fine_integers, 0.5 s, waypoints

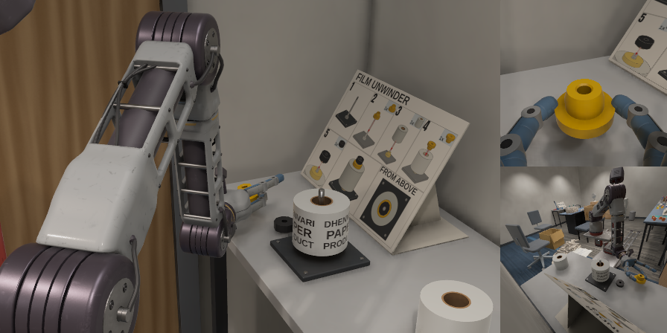R 740 558 76, 63 77 -8, 77 -61 19, 126, tips 19 -87 140, 18 85 142, -18 34 150, -18 -33 150. Base. Camera 251 -612 691, 36 84 -41, 92 -40 0
74028,55848,7588,-17394,-10310,-17527,12610,1867,-8739,13988,1842,8496,14169,-1842,3417,15033,-1842,-3316,15033,0,0,0

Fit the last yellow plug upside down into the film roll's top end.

74904,52664,16649,-13550,-19361,-24820,12610,1866,-8757,13977,1842,8487,14177,-1842,2069,14853,-1842,-1902,14779,52,-4,-1
